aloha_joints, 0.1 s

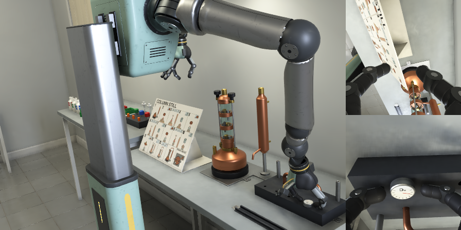R joints 56 67 -123 94 -8 -20 13, 375 -432 44, 29 3 -96, -5 100 1, 42, tips 0 -31 129, 23 102 129, 0 29 131, -23 102 129. L joints 119 61 -123 120 -76 8 -53, 446 324 402, 0 -1 -100, 94 -33 0, 35, tips 0 27 144, 23 -102 129, 0 -26 146, -23 -98 133. Torso joints 920. Base. Camera -519 -1119 674, 50 83 -26, 83 -54 -11
[2.075, 1.058, -2.149, 2.098, -1.329, 0.141, -0.924, 0.28, 0.000, 0.027, 0.144, 0.023, -0.102, 0.129, 0.000, -0.026, 0.146, -0.023, -0.098, 0.133, 0.972, 1.175, -2.142, 1.640, -0.140, -0.349, 0.219, 0.33, 0.000, -0.031, 0.129, 0.023, 0.102, 0.129, 0.000, 0.029, 0.131, -0.023, 0.102, 0.129, 0.920, 0.000, 0.000, 0.000]

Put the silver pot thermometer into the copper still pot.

[2.075, 1.057, -2.149, 2.098, -1.329, 0.141, -0.925, 0.28, 0.000, 0.027, 0.144, 0.023, -0.103, 0.129, 0.000, -0.025, 0.146, -0.023, -0.102, 0.129, 0.972, 1.175, -2.142, 1.640, -0.140, -0.349, 0.219, 0.33, 0.000, -0.030, 0.129, 0.023, 0.102, 0.129, 0.000, 0.028, 0.131, -0.023, 0.103, 0.129, 0.920, 0.000, 0.000, 0.000]
